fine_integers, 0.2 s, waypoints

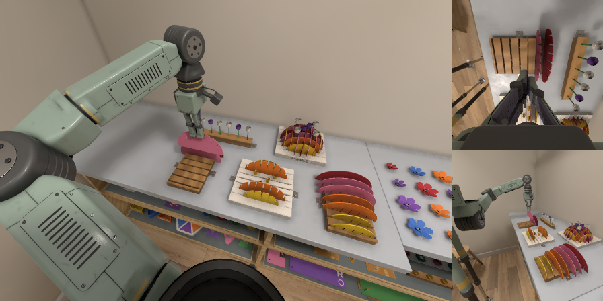R 689 61 163, 0 0 -100, 93 -36 0, 1. Base. Camera 238 -4 514, 72 -4 -70, -6 -100 0
68912,6137,16324,25837,17792,13,116,0,0,0

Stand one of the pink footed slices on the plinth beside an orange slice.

66528,2447,18332,25835,17783,-162,0,-13,-22,-1
